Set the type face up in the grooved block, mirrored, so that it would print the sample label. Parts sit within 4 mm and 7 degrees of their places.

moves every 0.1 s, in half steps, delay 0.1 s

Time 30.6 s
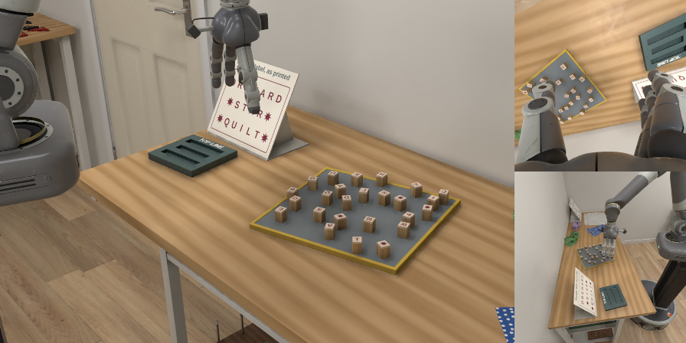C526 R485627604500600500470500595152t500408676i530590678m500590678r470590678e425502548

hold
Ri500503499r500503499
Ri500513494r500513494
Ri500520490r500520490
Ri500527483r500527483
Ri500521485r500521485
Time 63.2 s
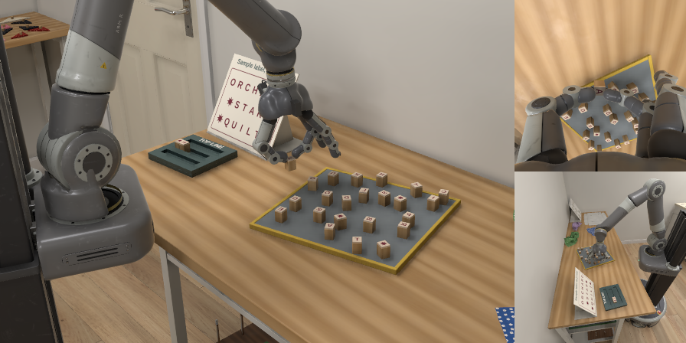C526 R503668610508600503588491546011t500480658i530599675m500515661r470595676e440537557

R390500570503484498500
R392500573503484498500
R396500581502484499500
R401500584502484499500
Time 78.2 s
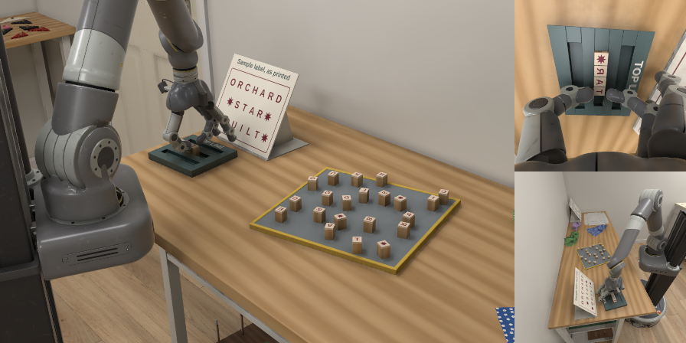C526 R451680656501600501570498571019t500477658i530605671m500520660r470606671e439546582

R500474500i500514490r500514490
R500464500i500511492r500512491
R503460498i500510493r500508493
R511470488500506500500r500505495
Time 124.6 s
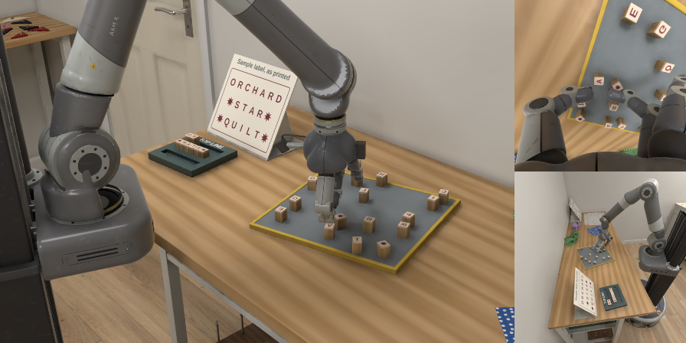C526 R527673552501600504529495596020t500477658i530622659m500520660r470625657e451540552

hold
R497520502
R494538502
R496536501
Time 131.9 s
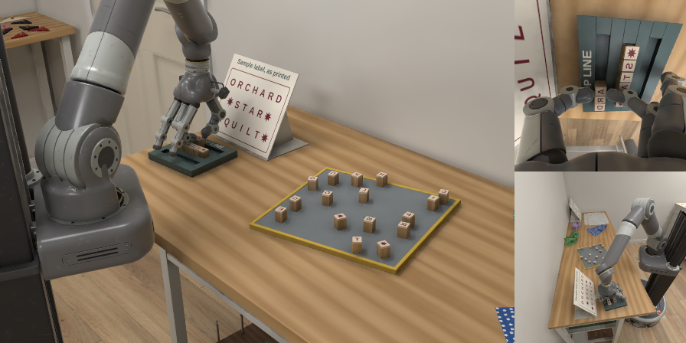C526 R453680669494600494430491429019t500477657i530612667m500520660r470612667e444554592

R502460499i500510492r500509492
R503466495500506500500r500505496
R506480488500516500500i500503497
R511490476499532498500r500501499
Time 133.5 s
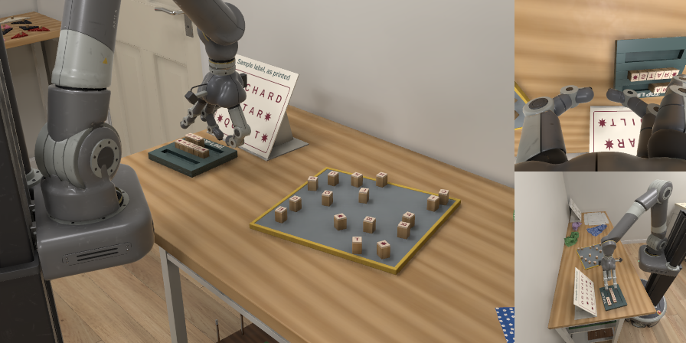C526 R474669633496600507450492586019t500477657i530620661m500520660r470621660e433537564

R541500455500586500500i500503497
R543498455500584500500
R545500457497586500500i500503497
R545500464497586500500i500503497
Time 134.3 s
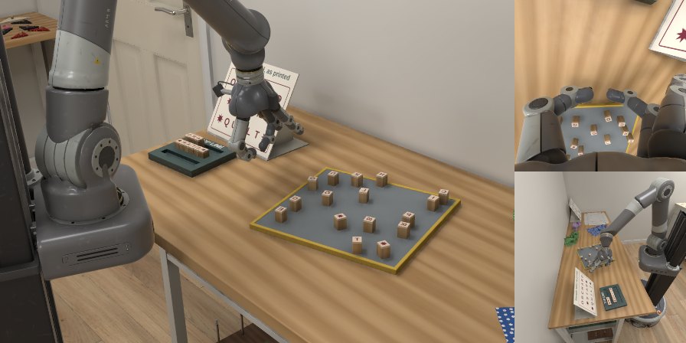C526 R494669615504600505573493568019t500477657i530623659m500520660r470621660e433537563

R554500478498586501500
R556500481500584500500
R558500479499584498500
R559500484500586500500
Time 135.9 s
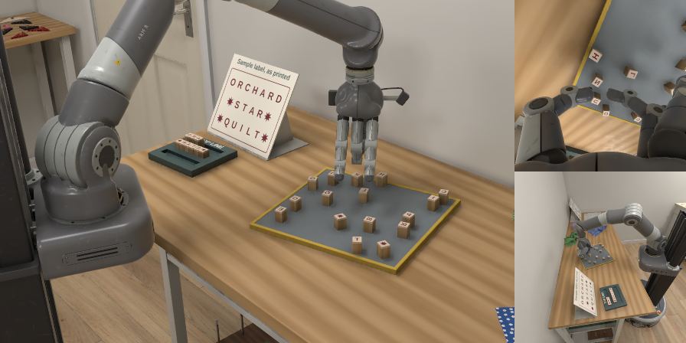C526 R550671605498600496466495406019t500477657i530625657m500520660r470622660e460569599

R541506500499550498500
R526508500499530498500
R511508501502514499500
R504504499502506499500
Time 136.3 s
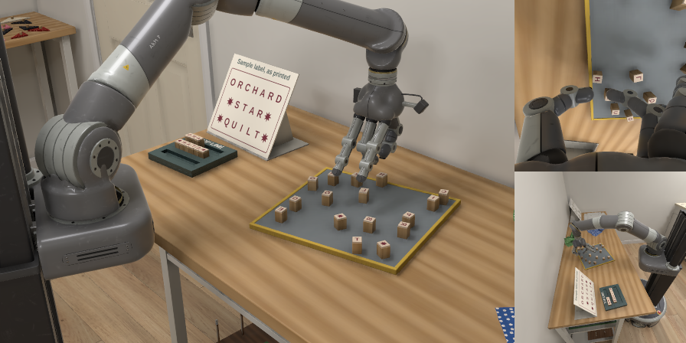C526 R558672606497600496438495422019t500477657i530625657m500520660r470622660e465576601

hold
R500500500
hold
hold
R503520498
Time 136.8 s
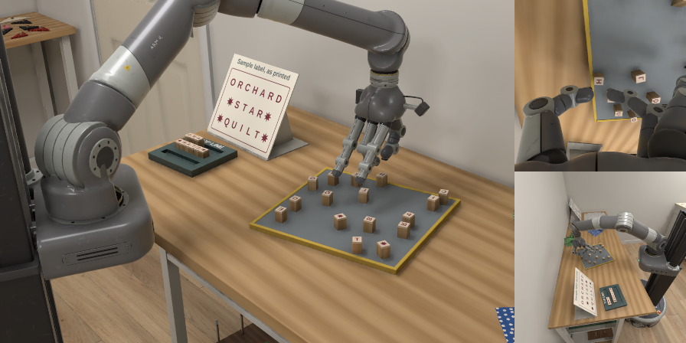C526 R558673606497600497436496424019t500477657i530625657m500520660r470622660e465576601

R505536496500502500500
R503536498
R502524499
R499514498
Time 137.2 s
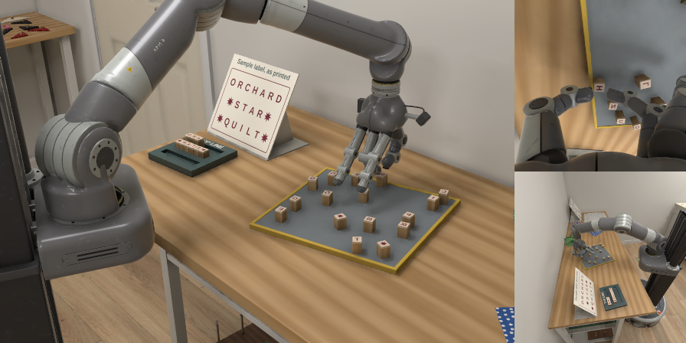C526 R559678605497600496435495424019t500477657i530625657m500520660r470622660e467579602

R500508500t500504500m500496500r500503497
Rt500505500m500495500
Rm500495500
Rt500504500m500495500
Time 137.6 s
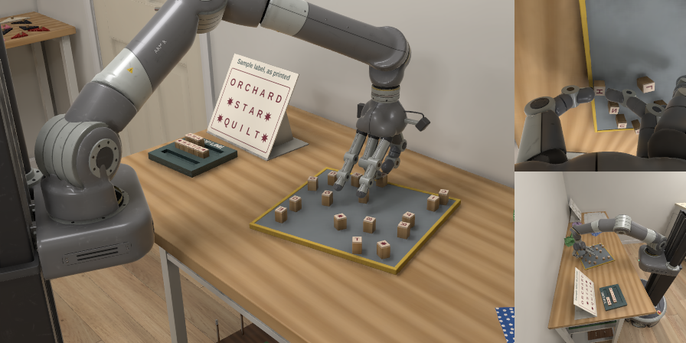C526 R559681605497600497435495424013t500480657i530625657m500517660r470621661e468580602

Rt500498500m500499500
Rt500500499i500498502m500497498r500503497
Rt500502498i500493506m500494496r500499500
Rt500504498i500493506m500494497r500497503
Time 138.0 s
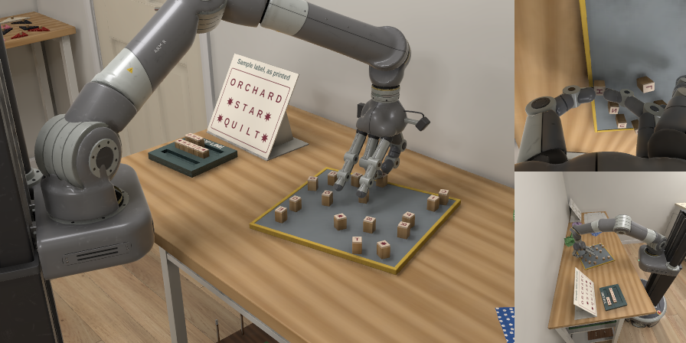C526 R559681605497600497435496424011t500480657i530622659m500515660r470619662e467580602

Ri500492506m500494497r500496503
R502490499t500505498i500492506m500493497r500496503
R502478499i500492506m500492497r500495504
R500462500i500492505r500493505
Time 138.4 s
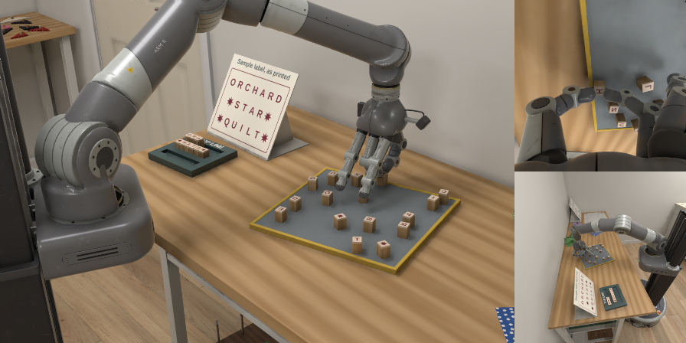C526 R559679605497600496435495424011t500480658i530614666m500515660r470614666e467579602

R496452501i500492505r500495503
R485464504i500492505m500492496
R468480511i500492505r500501499
R439488520498500501500i500493504
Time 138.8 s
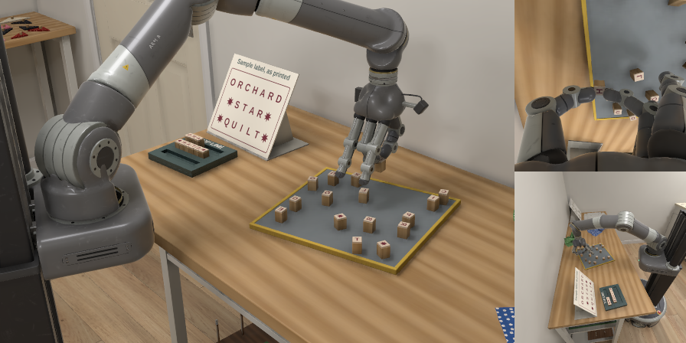C526 R557671606497600497435496424011t500480658i530604672m500515660r470604673e465575601

R411488530497502502500
R393490537497502502500
R387492542495502504500
R384496544495502504500i500498501
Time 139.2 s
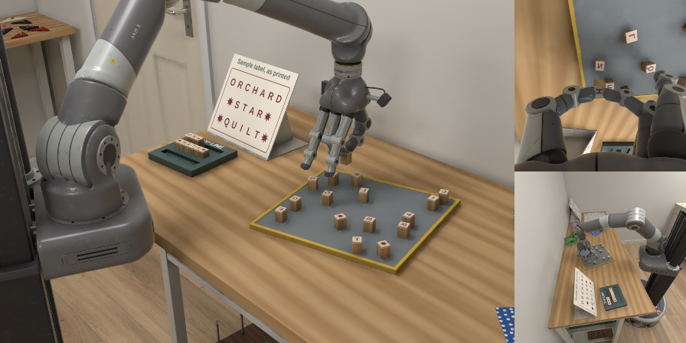C526 R534668614496600495434494425011t500480658i530599675m500515660r470603673e445565604

R385500548495502504500e412480512
R388500552497502505500e415486509
R390500555497504505500
R394500559
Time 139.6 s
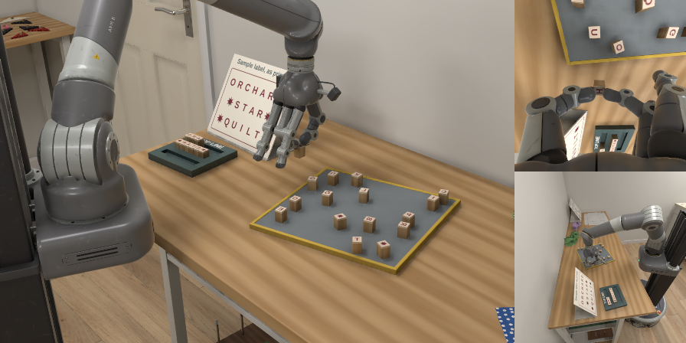C526 R509668625494600493433491427011t500480658i530597676m500515660r470603673e425561605

R395500564495502504500
R397500567
R400502570498502504500
R401500572498502504500
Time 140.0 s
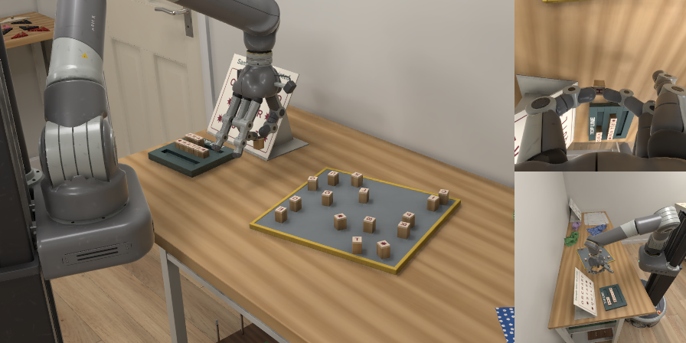C526 R488668638493599491432489428011t500480658i530597676m500515660r470603673e413560606

R403500575497502505500
R409504575
R418506568498502504500
R436508554
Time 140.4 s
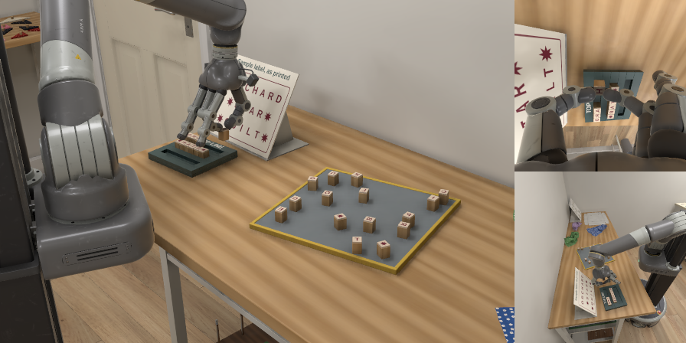C526 R465669657490599489431485429011t500480658i530597676m500515660r470603673e400565608

R456512538
R476514522
R490512510
hold
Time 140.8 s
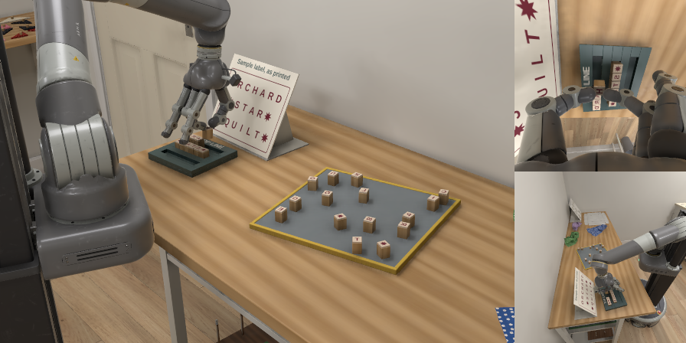C526 R459671662489599489431485430011t500480658i530597676m500515660r470603673e397567609

hold
hold
hold
R492514509495500504500
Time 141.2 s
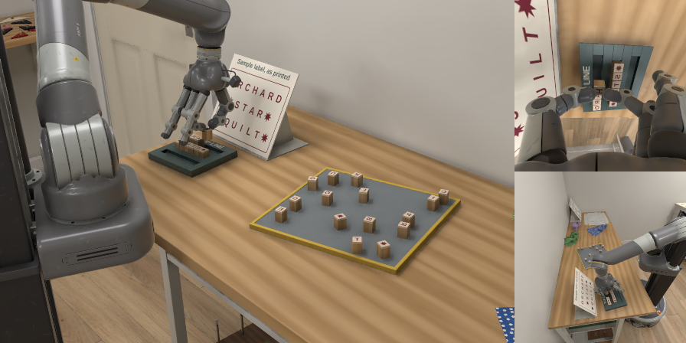C526 R459672663489599489431485430011t500480658i530597676m500515660r470603673e397567610

R484528518492500506500
R488528514494500505500
R494520505
R500510500
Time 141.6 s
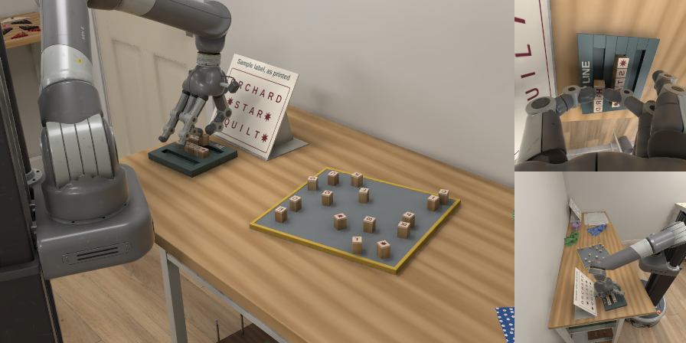C526 R456677665486598485431479430011t500480658i530597676m500515660r470603673e399572613

R501506502
R502504503502500499500
R503502500503500498500
R499502498509500493500
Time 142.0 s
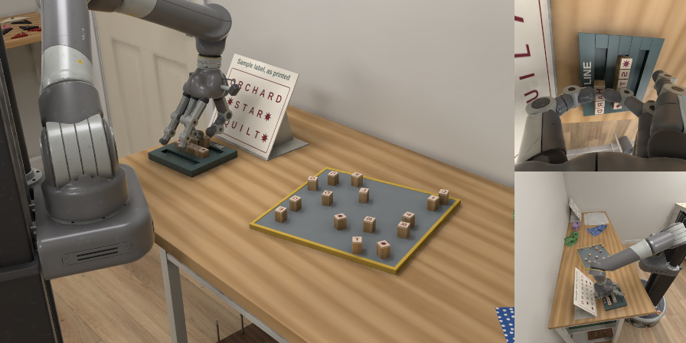C526 R457678666486598486431481430011t500480658i530597676m500515660r470603673e398573614

R495506497514500486500
R495508497511500488500
R496508498
R499506498502500499500
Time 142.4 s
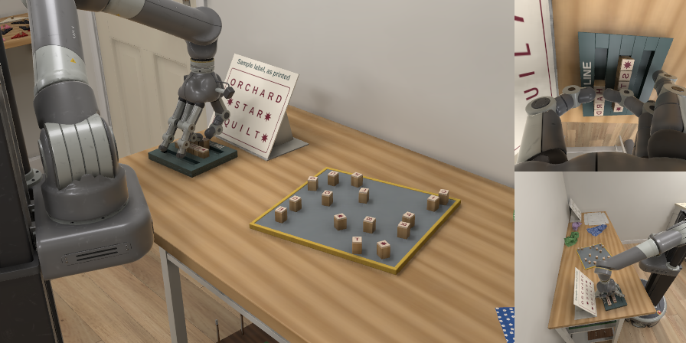C526 R456680665493600493430490429011t500480658i530597676m500515660r470603673e392571611

hold
hold
hold
Rt500503499m500496498r500503499
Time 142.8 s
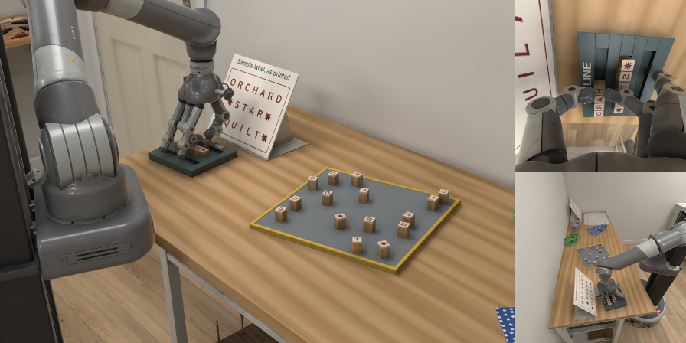C526 R456680665494600494430491429011t500480658i530597676m500515660r470603673e392570611

Rt500500501m500499500r500501500
Rt500498500m500501500
Rt500497500m500503500
Rt500495500m500505500
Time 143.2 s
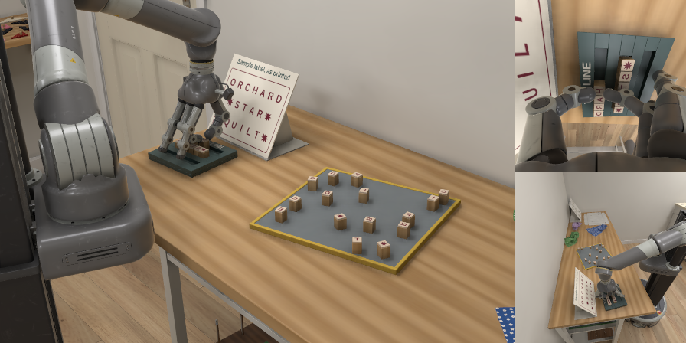C526 R456680665494600494430491429012t500480658i530597676m500515660r470603673e392570611

Ri500502499m500505500r500502499
Rt500499500i500513492r500509494
Ri500517490r500510493
R500492500i500516490r500515489
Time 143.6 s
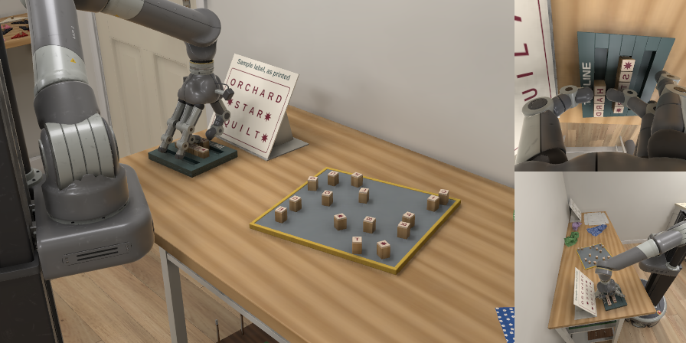C526 R456680665494600494430491429020t500477658i530608670m500521660r470609670e392571611

R500480500i500515489r500510492
R500470500i500511491r500510492
R500462500r500507494
R508464494
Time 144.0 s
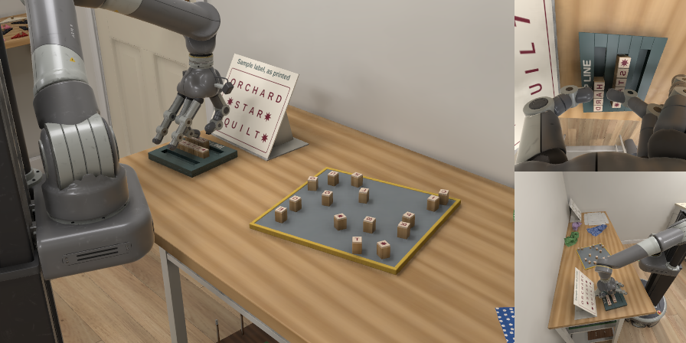C526 R456674665494600494430491429020t500477658i530623659m500521660r470622660e392568609

R519476485i500502498r500503497
R539488466500496500500
R566490445500494500500
R587490426500494500500
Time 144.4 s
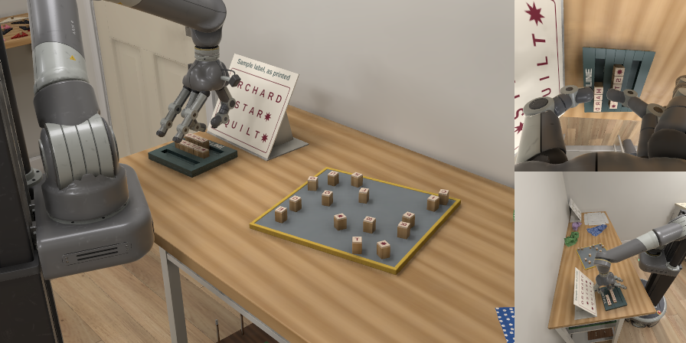C526 R462671660494600494432491428020t500477658i530624657m500521660r470624657e394565607

R597490417500492500500
R602492416502492499500
R605496416502492499500
R606500418499492498500
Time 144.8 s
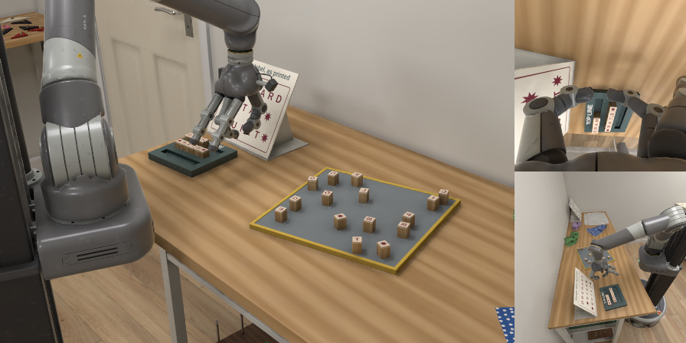C526 R487669639495600495437492423020t500477658i530625657m500521660r470625657e410558603

R608500421499494498500
R608500424500494497500
R608500424500492497500
R611500427502492499500
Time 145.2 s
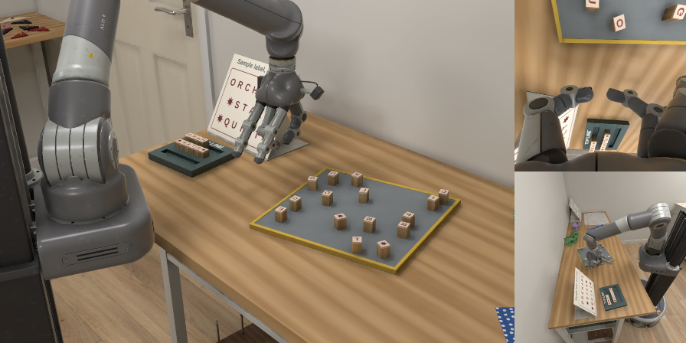C526 R511669622496600494441493419020t500477658i530625657m500521660r470625657e427559603

R613498430502492499500
R614498432500492497500
R614500434500492497500
R617500438502492499500
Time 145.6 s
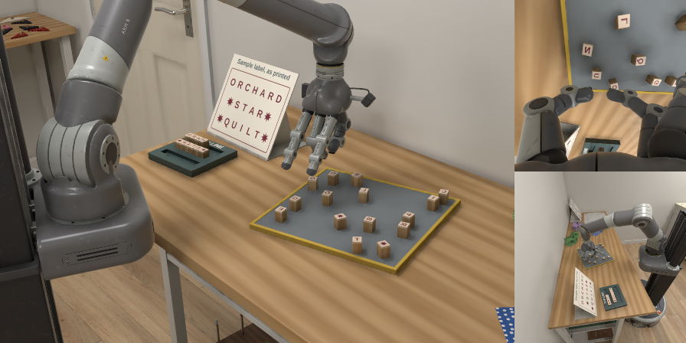C526 R536669606496600494447493416020t500477658i530625657m500521660r470625657e448563601

R618500439503492498500
R619500441503494498500
R622500444502494496500
R620502448502492496500
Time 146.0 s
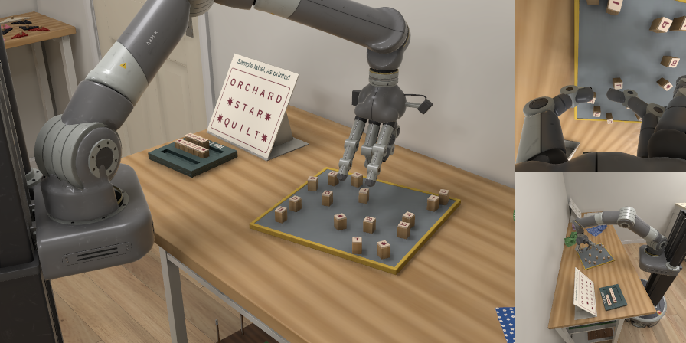C526 R563669593497600495452494413020t500477658i530625657m500521660r470625657e470573594

R612506451503492498500
R594510458503494498500
R572512468
R546510484500498497500
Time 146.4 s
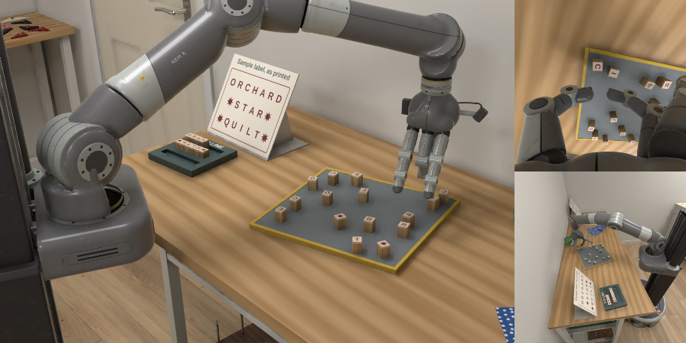C526 R584671583497600496456495411020t500477658i530625657m500521660r470625657e488586584

R522510495
R508508501
hold
R500500500502500499500
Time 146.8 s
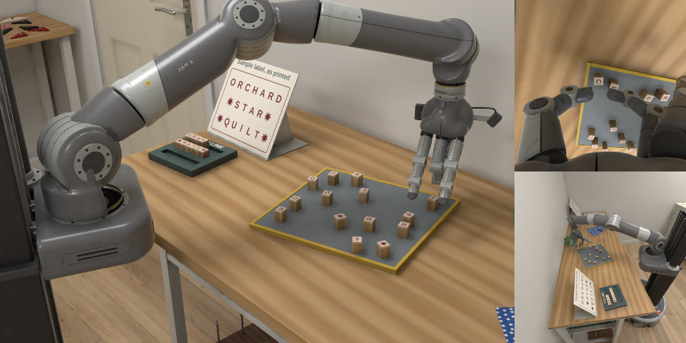C526 R587673582498600496456495410020t500477658i530625657m500521660r470625657e491589582

hold
hold
R502520499500498500500
R504538499500496500500
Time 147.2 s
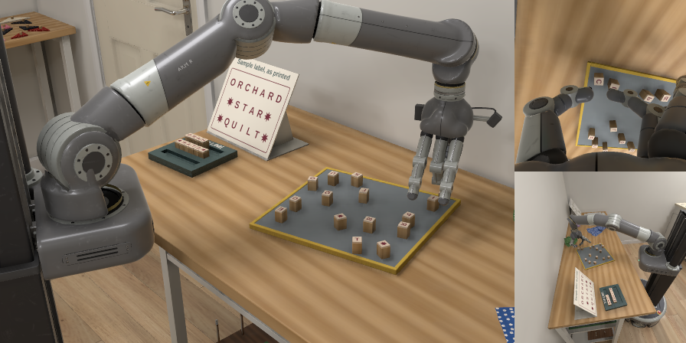C526 R587674582498600496457496410020t500477658i530625657m500521660r470625657e491589582

R504536499
R502524499
R500512500
R500508500t500504500m500495500
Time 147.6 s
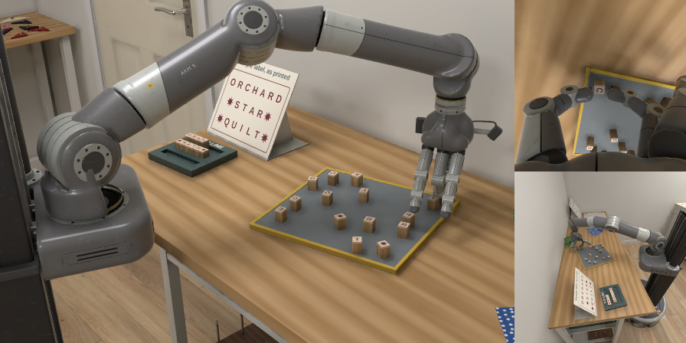C526 R588680581498600496458496409020t500477658i530625657m500521660r470625657e492592583

Rt500505500
Rm500495500
Rt500504500m500495500
Rt500499500m500499500
Rt500500499i500499501m500497498r500499501
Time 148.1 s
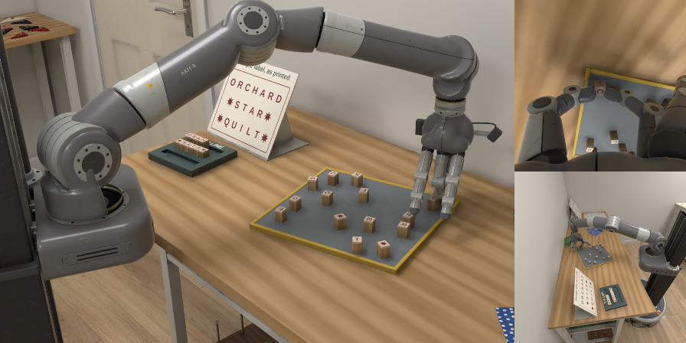C526 R588680582498600496458496409011t500481658i530625657m500516661r470625657e492592583

R500500500t500501498i500494505m500495497r500494505
R500492500i500493506r500493506
R500478500t500504498i500492506m500494497r500492506
R502462499i500492506m500493497r500492506
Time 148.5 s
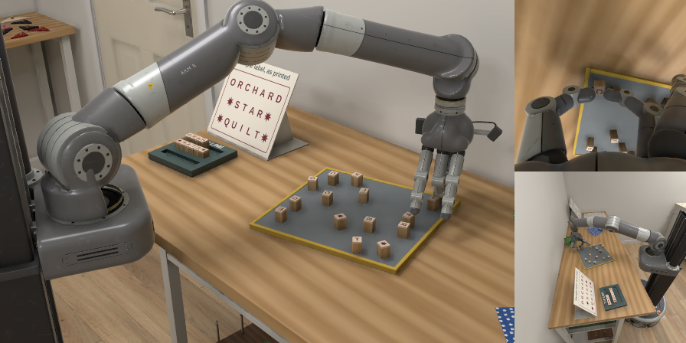C526 R588678582498600496458496409011t500480658i530618662m500515660r470618662e492591583

R498452501t500505498i500492506r500492506
R487462506i500492505m500492496r500492505
R467480513498502501500t500506497i500492505r500492505
R439490526498504501500i500492505r500492505e446460541
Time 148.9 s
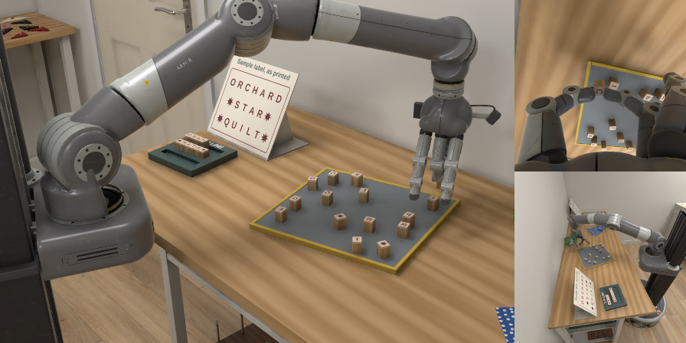C526 R586671582498600496458496409011t500480658i530609669m500515660r470609669e490587582

R412490537498506501500i500492505r500492505
R393488545496508501500i500492504r500492504
R385490548494508502500i500493504r500493503
R383494552495508504500i500494503r500494503
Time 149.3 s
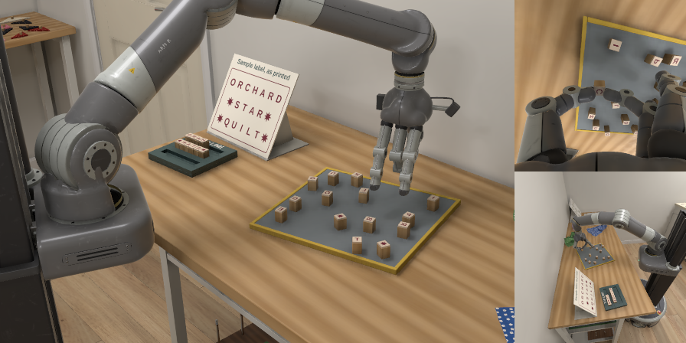C526 R565669591498600495453495412011t500480658i530599674m500515660r470599674e474576592

R384498554497508502500
R384500554495510504500
R385498558495510504500
R388500562495508504500
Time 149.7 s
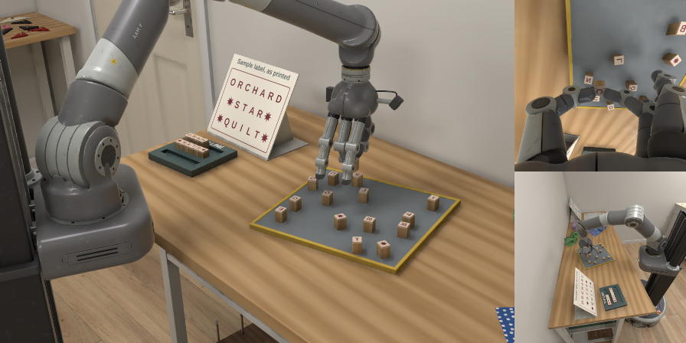C526 R537668605496600493446492416011t500480658i530595676m500515660r470595676e448564601

R389500563497508505500
R392500566498508504500
R393500568497508502500
R393500571495508504500
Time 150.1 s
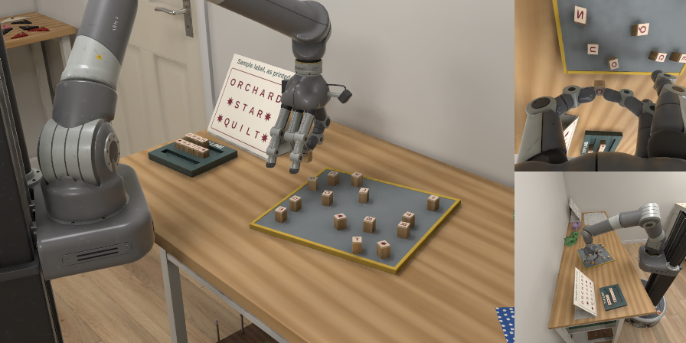C526 R515668618495600492442490419011t500480658i530595676m500515660r470595676e433560603

R395500574497508505500
R399500576498508504500e430508512
R400500577497508502500e432510511
R400500580497508502500e441512509
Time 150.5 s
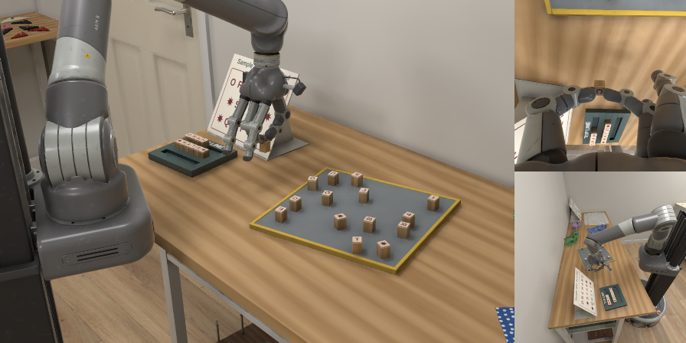C526 R489668637492599490436487424011t500480658i530595676m500515660r470595676e413560605

R402502579498508504500
R406504575498508504500
R415508570500508503500
R434512555500506503500
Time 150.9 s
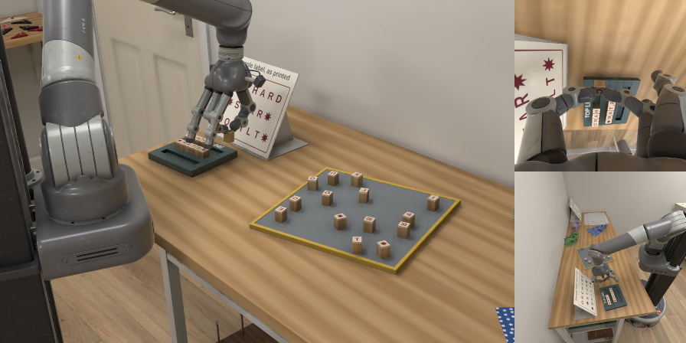C526 R469669654490599489432485429011t500480658i530595676m500515660r470595676e401564608

R454510539
R476510522
R489510509501502502500
R497506502
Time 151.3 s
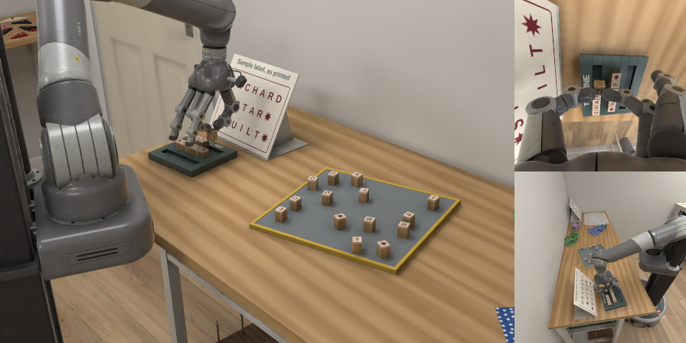C526 R462672659489599488431484429011t500480658i530595676m500515660r470595676e398566609

R500502500500500500500
R502500499
hold
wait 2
R492514509497500502500
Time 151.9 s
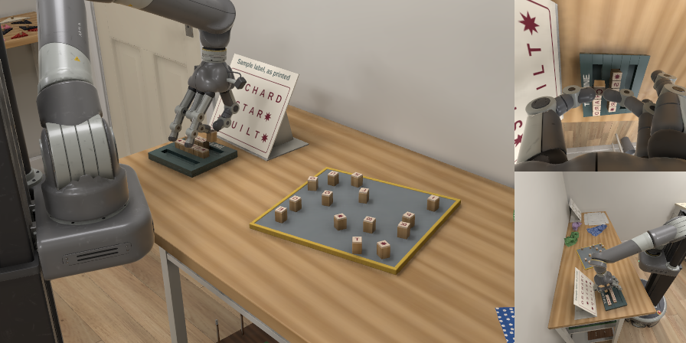C526 R462672659489599489431484430011t500480658i530595676m500515660r470595676e398567610

R485528517495500504500
R488528514497500502500
R497520505
R501510502501500502500
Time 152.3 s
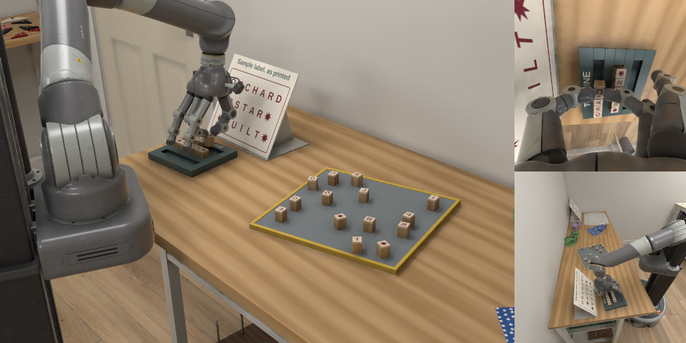C526 R460677662487598486431481430011t500480658i530595676m500515660r470595676e399571613

R502506503
hold
R501502502503500498500
R499504498508500491500
